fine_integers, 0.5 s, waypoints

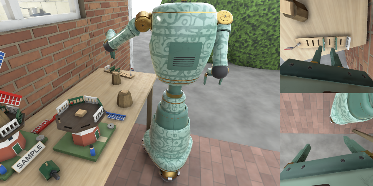R 134 -320 807, -1 0 -100, 0 100 0, 110. L 410 543 921, 0 -1 -100, 70 71 -1, 28. Base. Camera -1044 197 1402, 86 5 -51, 6 -100 -1
13359,-31980,80743,29,-31335,-54,11000,41036,54302,92099,11969,29023,-207,2784,0,0,0

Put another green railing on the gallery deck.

13364,-31992,80741,30,-31335,-52,11000,42977,51159,81478,7819,30368,-66,2784,1,-12,-4
